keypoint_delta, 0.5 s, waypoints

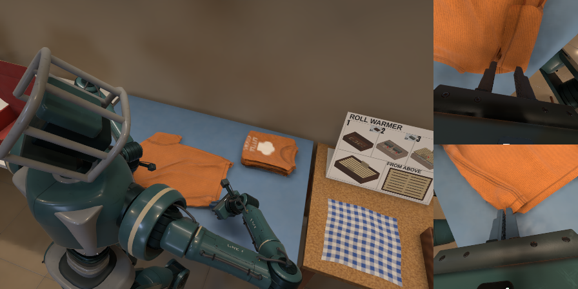R 27 977 594, -52 74 43, 64 1 77, 3. L -328 957 674, -29 96 4, -14 0 -99, 33. Base. Camera 1808, 3 73 68, 100 -4 0

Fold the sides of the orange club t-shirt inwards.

R500500500503500503497500497 L504509487493496489478496490 B500500500
